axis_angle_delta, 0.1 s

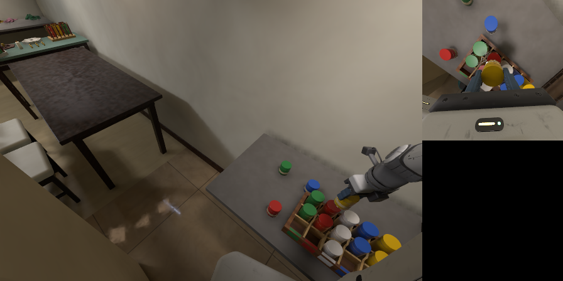R 459 -110 217, 13 7 -99, 45 -89 0, 47. Base. Camera -3 184 773, 64 30 -71, 42 -91 0

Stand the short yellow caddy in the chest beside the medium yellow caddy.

position: -4.2 -3.6 0.6; rotation: -0.57 0.82 -0.06 0.4; gripper: 4.0
base: 0.0 0.0 0.0
